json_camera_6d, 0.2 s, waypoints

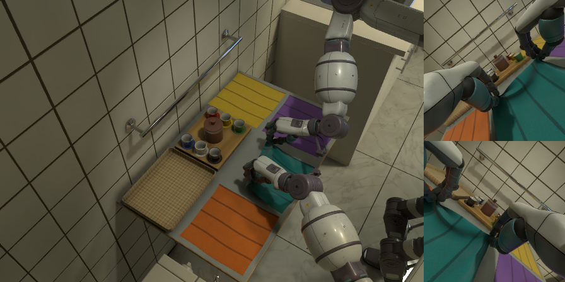R 238 -6 1562, -34 38 86, -85 -51 -12, 0, tips 22 49 151, 30 69 153, 6 69 153. L 153 130 1457, -33 39 86, 65 75 -9, 0, tips 22 -49 152, 30 -68 154, 6 -68 153. Base. Camera 1278, -2 -63 -78
{"right": {"position": [0.238, -0.006, 1.562], "rotation": [-0.394, 0.772, -0.499, -0.852, -0.510, -0.116], "gripper": 0.000, "thumb": [0.022, 0.049, 0.151], "index": [0.030, 0.069, 0.153], "middle": [0.006, 0.069, 0.153]}, "left": {"position": [0.153, 0.130, 1.457], "rotation": [0.682, -0.535, 0.499, 0.654, 0.751, -0.090], "gripper": 0.000, "thumb": [0.022, -0.049, 0.152], "index": [0.030, -0.068, 0.154], "middle": [0.006, -0.068, 0.153]}, "base": [0.000, 0.000, 0.000]}

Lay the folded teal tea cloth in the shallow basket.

{"right": {"position": [0.236, -0.007, 1.564], "rotation": [-0.396, 0.772, -0.496, -0.851, -0.512, -0.117], "gripper": 0.000, "thumb": [0.023, 0.055, 0.149], "index": [0.029, 0.064, 0.151], "middle": [0.006, 0.067, 0.152]}, "left": {"position": [0.152, 0.129, 1.458], "rotation": [0.681, -0.534, 0.501, 0.651, 0.755, -0.082], "gripper": 0.000, "thumb": [0.023, -0.059, 0.149], "index": [0.030, -0.060, 0.151], "middle": [0.006, -0.066, 0.152]}, "base": [0.000, 0.000, 0.000]}
